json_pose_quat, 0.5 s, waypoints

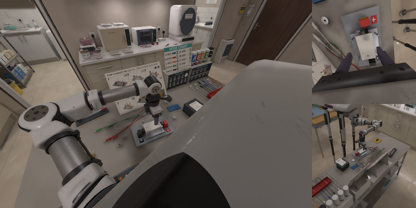R 517 -304 120, 0 0 -100, -94 33 0, 72. Base. Camera 230 -56 596, 53 -49 -69, -68 -73 0
{"arm": {"position": [0.517, -0.304, 0.120], "rotation": [0.000, 0.578, -0.816, 0.002], "gripper": 0.072}, "base": [0.000, 0.000, 0.000]}

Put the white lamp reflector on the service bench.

{"arm": {"position": [0.515, -0.291, 0.104], "rotation": [0.001, 0.578, -0.816, -0.002]}}
